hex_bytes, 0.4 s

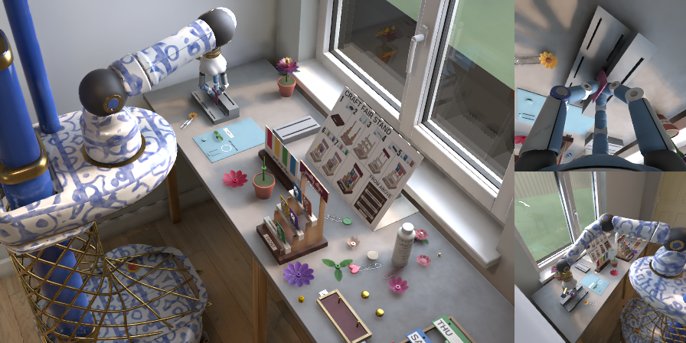R -134 1259 1725, 4 100 2, 88 -5 48, 2, tips 0 -12 146, 6 5 145, -6 5 145. Base. Camera 1320, 0 69 73, 100 0 0

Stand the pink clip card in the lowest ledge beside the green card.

7FE80F7AE800800800FFF800800800800800800800800800800800800
